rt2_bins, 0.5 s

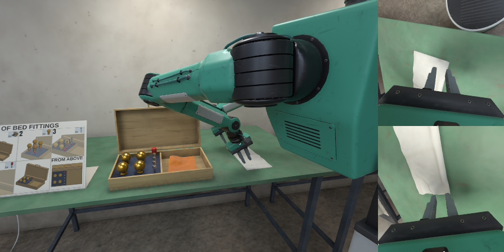R 683 -110 58, -9 -46 -89, 21 86 -46, 22. L 444 -56 57, -9 -44 -89, 20 87 -45, 22. Base. Camera -212 520 494, 88 -37 -30, -39 -92 -2

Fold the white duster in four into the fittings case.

0 126 123 143 156 122 128 132 127 124 144 156 122 128 133 128 128 128
